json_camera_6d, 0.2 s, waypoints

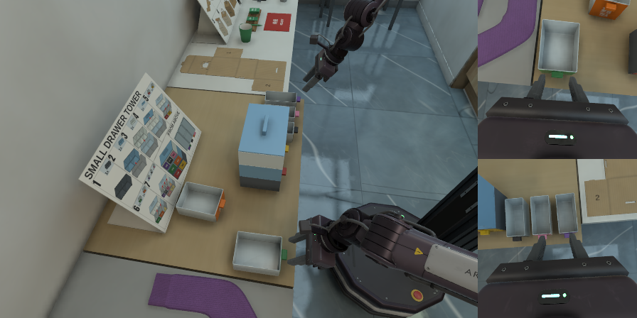R 248 -277 1037, -46 47 76, 17 -79 59, 48. L 141 237 731, -49 46 74, 15 -79 59, 48. Base. Camera 812, -4 -61 -79
{"right": {"position": [0.248, -0.277, 1.037], "rotation": [-0.872, -0.400, -0.283, 0.170, -0.789, 0.591], "gripper": 0.048}, "left": {"position": [0.141, 0.237, 0.731], "rotation": [-0.855, -0.406, -0.322, 0.153, -0.792, 0.591], "gripper": 0.048}, "base": [0.000, 0.000, 0.000]}

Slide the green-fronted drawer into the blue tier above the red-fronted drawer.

{"right": {"position": [0.248, -0.277, 1.037], "rotation": [-0.872, -0.400, -0.283, 0.170, -0.788, 0.591], "gripper": 0.048}, "left": {"position": [0.139, 0.241, 0.738], "rotation": [-0.856, -0.403, -0.324, 0.144, -0.787, 0.599], "gripper": 0.048}, "base": [0.000, 0.000, 0.000]}
